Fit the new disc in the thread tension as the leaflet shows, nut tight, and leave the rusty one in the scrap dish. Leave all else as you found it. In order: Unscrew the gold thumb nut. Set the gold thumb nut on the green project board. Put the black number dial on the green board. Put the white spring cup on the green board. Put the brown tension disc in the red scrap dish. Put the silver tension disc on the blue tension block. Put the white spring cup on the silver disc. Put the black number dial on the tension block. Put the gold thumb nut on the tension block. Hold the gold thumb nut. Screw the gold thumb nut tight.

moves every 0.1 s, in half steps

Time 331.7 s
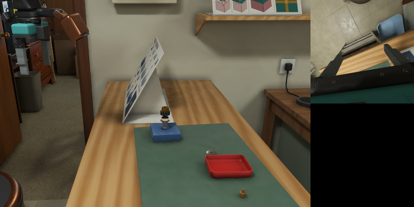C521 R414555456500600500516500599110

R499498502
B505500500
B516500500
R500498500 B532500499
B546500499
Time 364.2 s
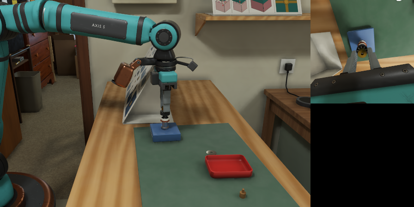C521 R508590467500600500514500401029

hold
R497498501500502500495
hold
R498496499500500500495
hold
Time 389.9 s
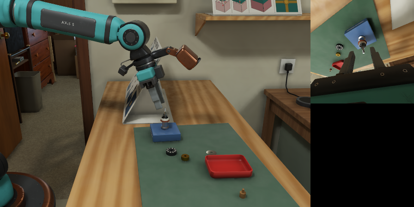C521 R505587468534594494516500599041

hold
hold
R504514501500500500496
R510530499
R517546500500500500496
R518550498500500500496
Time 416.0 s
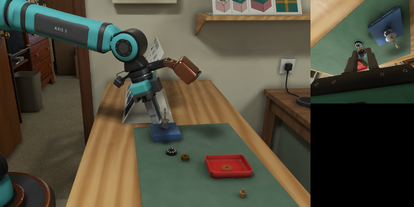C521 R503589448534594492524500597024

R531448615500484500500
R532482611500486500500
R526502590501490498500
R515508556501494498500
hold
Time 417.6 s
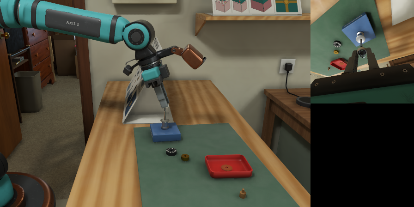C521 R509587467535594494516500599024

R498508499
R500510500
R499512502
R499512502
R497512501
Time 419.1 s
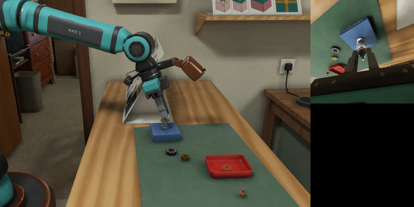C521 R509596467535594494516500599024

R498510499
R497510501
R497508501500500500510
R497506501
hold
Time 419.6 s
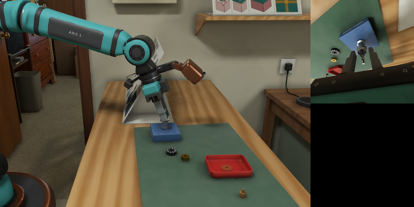C521 R509598467535594494516500599034

hold
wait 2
R498480499
R497464501
R497442501
R498430496500500500503
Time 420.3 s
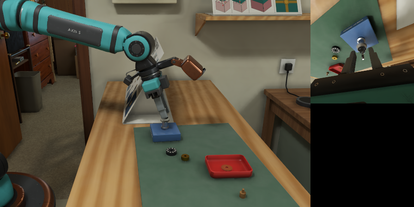C521 R509594467535594494516500599034

R502424472500502500500
R502430443500506500505
R505452410500512500500
R505482388500516500504
R507524386500516500500
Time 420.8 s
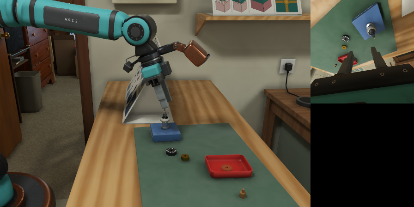C521 R510582455534594493521500598046

R505564400498514499500
R503596427498512499500
R501610452498508499500
R500600476
R499582490498504499500
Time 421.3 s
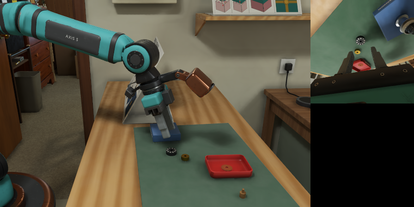C521 R511600439534594490529500596046

R498550499
R497522501
R496504502500500500500
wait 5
R499496502
hold
hold
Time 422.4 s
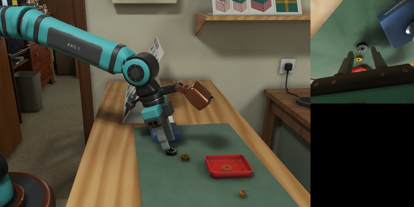C521 R511606439534593489530500595046

R504512501500500500496
R511526498
R512534496
R511528498
R506516499
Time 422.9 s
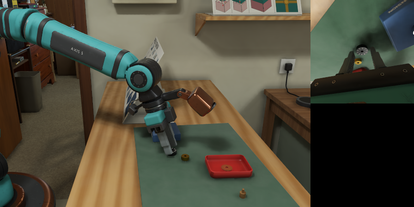C521 R513611438534593489530500595042

hold
R499500502500500500497
R497498501500500500495
R497498501500500500495
hold
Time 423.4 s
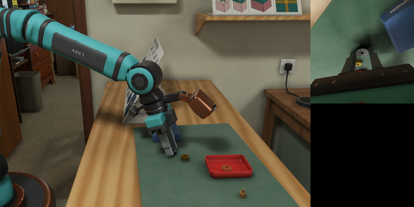C521 R513612438534594489530500595034

R499498502500500500495
hold
R499496502500500500495
hold
hold
R497498501
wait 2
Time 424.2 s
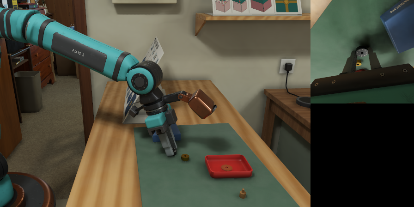C521 R513612438534594489530500595030

hold
R499480502
R498460503500498500500
R497430508500496500500
R497408512498494499500
R495394525500494500500
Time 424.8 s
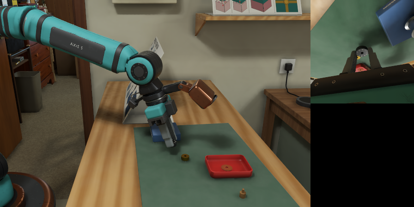C521 R513603439534594490528500596030

R494390542500492500500
R490404565501490498500
R487424588501488498500
R484452603500486500500
R481474610500486500500
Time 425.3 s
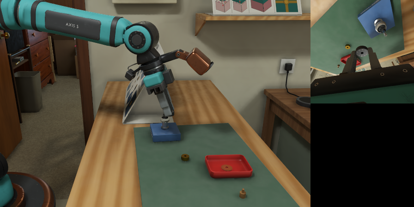C521 R511585453535593492521500598030

R484498595500488500500
R489510574
R493510543
R495506521
hold
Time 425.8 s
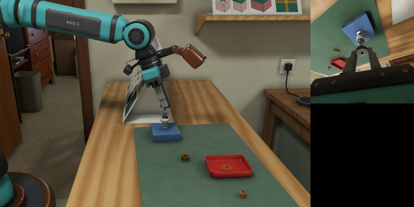C521 R509586467535593494516500599030

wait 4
R498500499
R498502499
R498506499
R497508501
R497510501
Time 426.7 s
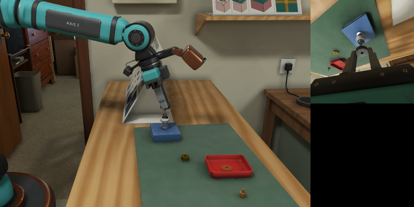C521 R509587467535593494516500599030

R499512502
R500512500
R500512500
R498510499
R497510501
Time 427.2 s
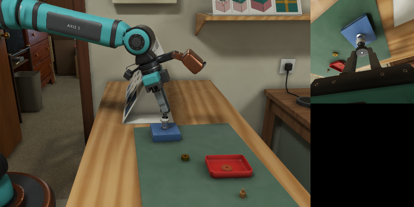C521 R509590467535593494516500599030

R497512501
R497516501500500500510
hold
R497502501
hold
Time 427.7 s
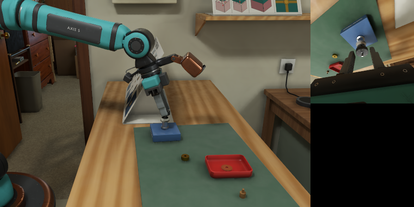C521 R509593467535593494516500599040

hold
hold
R497476501
R501456496
R508444474501502506500
R517452446502504511500
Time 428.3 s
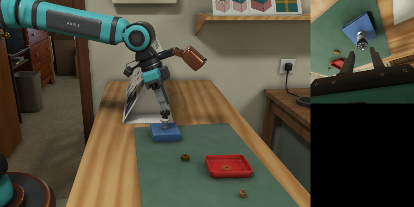C521 R510586465534594494517500599040

R529470418504508519500
R534484400507512526497
R537496388507514529500
R537508385507516529500
R535528391507514529500
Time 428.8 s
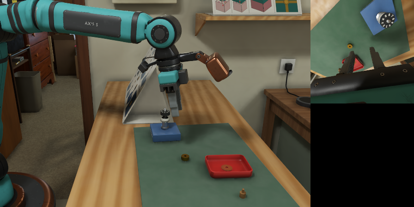C521 R517585444516599497525499597037

R531550400507514529500
R525576420505512525500
R516592443502508518500
R507588468501504510500
R502572487501502506500
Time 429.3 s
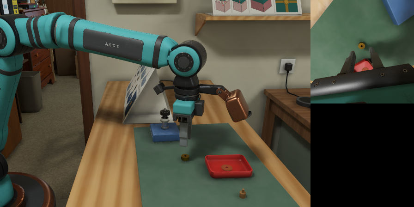C521 R522601430501600500532500595037

R499544497501502503500
hold
hold
hold
R499514502500500500495
R499532502
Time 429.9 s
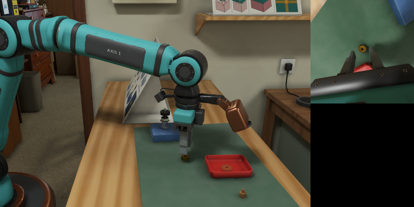C521 R522606429500600500533500595034

R499540502500500500496
R499536502
hold
R499508502
hold
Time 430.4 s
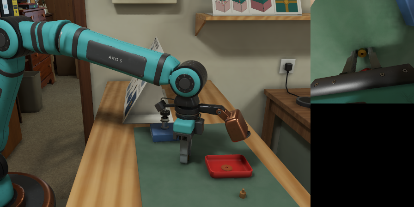C521 R522613429500600500533500595030

R497498501498500499495
hold
R497498501500500500495
R499498502
R499498502500500500495
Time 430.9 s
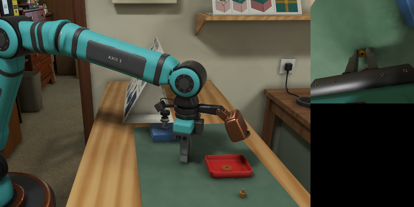C521 R522613429500600500533500595022

hold
hold
hold
R498476503500494500500
R497450505500488500500
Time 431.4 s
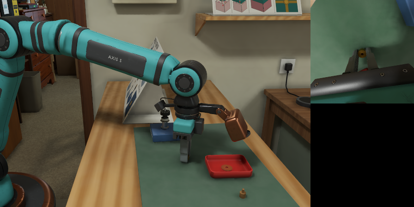C521 R522611429500600500531500595021

R493412514500478500500
R490388525500470500500
R486388539500464500500
R482404548500460500500
R477428559500456500500
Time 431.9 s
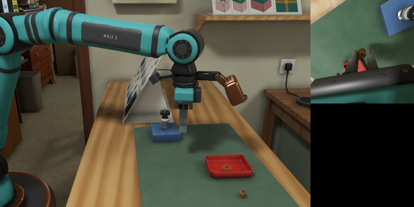C521 R520591436500600500508500600021

R474446567500452500500
R471462579500452500500
R469476585500452500500
R468484587502452501500
R467490584502452501500
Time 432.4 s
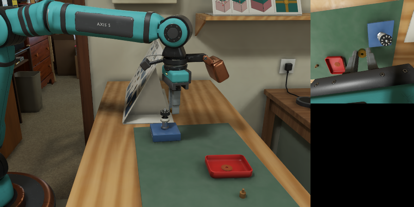C521 R514585452500600499473501596021

R471494575502452501500
R474498567500454500500
R476506561501466498500
R478510555501480498500
R484510538
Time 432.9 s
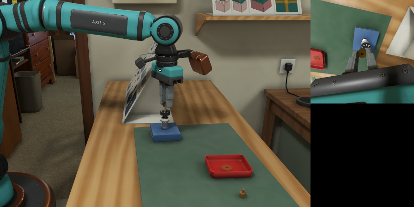C521 R509586466500600500449500586021

R491504520
hold
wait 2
R497498501
R497500501
R498504499
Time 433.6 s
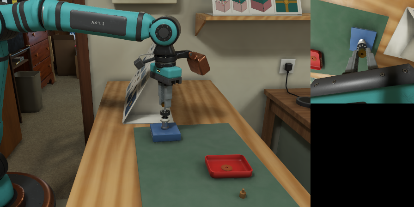C521 R508587468500600500449500586021

R498506499
R498508499
R497508501
R497508501
R497506501
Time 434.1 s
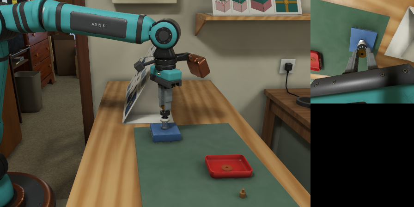C521 R508589467500600500449500586021

R497504501
R499502502
R497500501
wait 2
R497500501500544500500
R497500501500588500500
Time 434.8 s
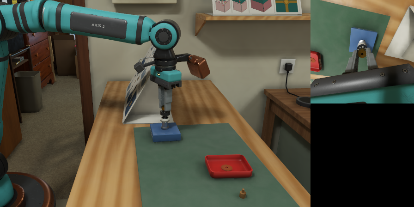C521 R508590467501600500452500588021

R497500501500624500500
R497500501500634500500
R497500501500636500500
R497500501500638500500
R497500501500638500500
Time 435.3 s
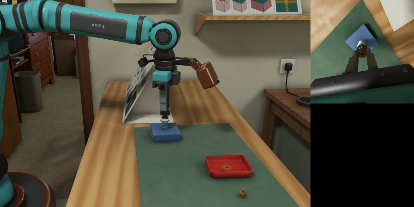C521 R508590467501600500543500590021

R497500501499638502500
R497500501499638502500
R498500499499638502500
R498498499500638500500
R498498499500638500500
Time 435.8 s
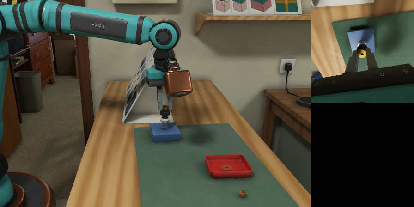C521 R508590467500600500599500513021

R498498499500638500500
R497498501502636501500
R497498501502636501500
R497498501502636501500
R497498501500636500500
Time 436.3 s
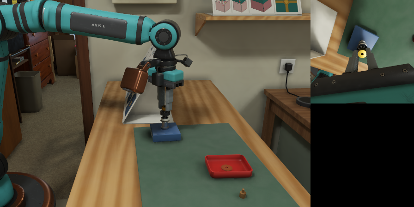C521 R508590467501600500564500423021

R497498501500628500505
R497498501502592501500
hold
R497498501502516501500
hold
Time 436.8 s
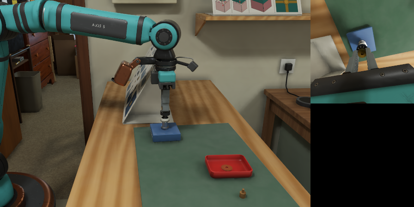C521 R508590467500600500509500400021

hold
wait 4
R499498502500494500510
R499498502500482500508
R499498502500446500500
R498498499500410500500
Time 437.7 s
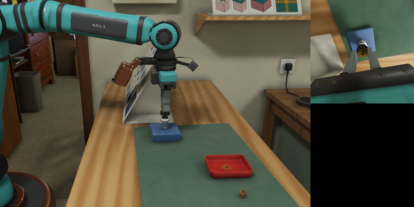C521 R508590468500600500519500402029

R498498499500384500500
R498498499500374500500
R497498501500370500500
R497496501500370500500
R497496501498370499500
